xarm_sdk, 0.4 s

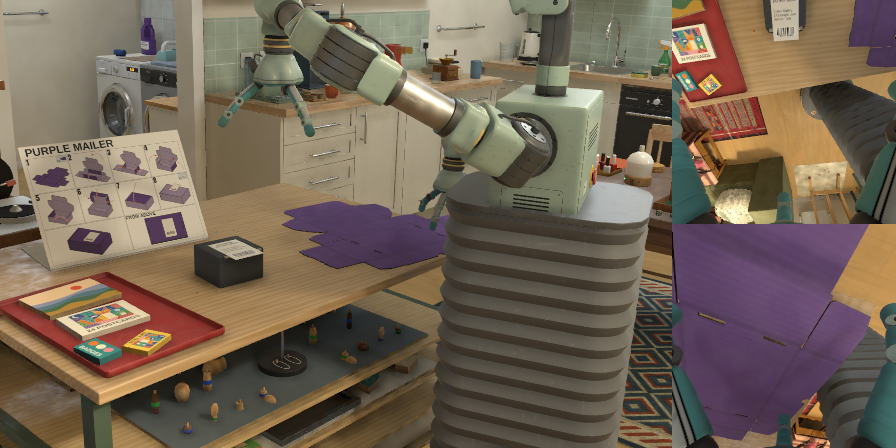R 321 -386 927, 3 7 -100, -83 56 1, 142, tips 0 -107 128, 91 53 132, -91 53 132. L 508 242 1271, 0 0 -100, 0 -100 0, 142, tips 0 109 127, 94 -54 130, -94 -54 130. Base. Camera -227 1686 1587, 37 -88 -30, -92 -39 3
right.set_servo_cartesian([320.6, -386.2, 927.3, 179.4, 4.5, -124.1])
right.set_gripper_position(850)
right.move_thumb(0.0, -106.9, 128.0)
right.move_index(91.1, 52.9, 131.8)
right.move_middle(-91.3, 53.1, 131.6)
left.set_servo_cartesian([508.1, 242.2, 1270.6, -180.0, 0.1, 0.0])
left.set_gripper_position(850)
left.move_thumb(0.0, 108.6, 127.2)
left.move_index(94.2, -54.4, 129.6)
left.move_middle(-94.1, -54.4, 129.6)
base.move(0.0, 0.0, 0.0)

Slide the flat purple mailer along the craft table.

right.set_servo_cartesian([351.0, -449.7, 911.4, 174.9, 9.0, -146.4])
right.move_thumb(0.0, -106.5, 128.2)
right.move_index(92.7, 53.5, 130.0)
right.move_middle(-92.8, 53.6, 131.0)
left.set_servo_cartesian([508.8, 242.3, 1270.0, -180.0, 0.1, 0.0])
left.move_thumb(0.0, 109.8, 126.9)
left.move_index(95.1, -54.9, 128.7)
left.move_middle(-95.1, -54.9, 128.7)
base.move(0.0, 0.1, 0.0)
